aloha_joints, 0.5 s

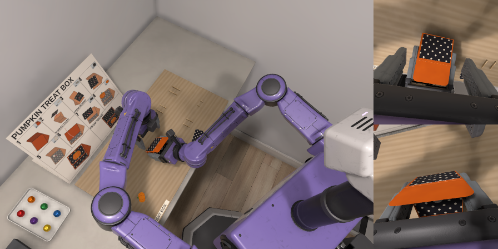R joints 92 7 58 99 8 66 88, 527 87 65, 71 29 -64, 37 -93 0, 77. L joints 90 25 84 73 -45 -106 -77, 560 103 139, -16 -7 -98, 40 -92 0, 94. Torso joints 817. Base. Camera 172 314 1074, 32 -34 -88, -61 -79 8
[1.572, 0.438, 1.460, 1.269, -0.791, -1.844, -1.336, 1.00, 1.608, 0.126, 1.010, 1.736, 0.140, 1.152, 1.530, 0.82, 0.817, 0.000, 0.000, 0.000]

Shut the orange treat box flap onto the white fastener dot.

[1.556, 0.410, 1.462, 1.205, -0.788, -1.850, -1.368, 1.00, 1.592, 0.119, 1.014, 1.694, 0.163, 1.120, 1.518, 0.76, 0.817, -0.067, 0.002, -0.066]
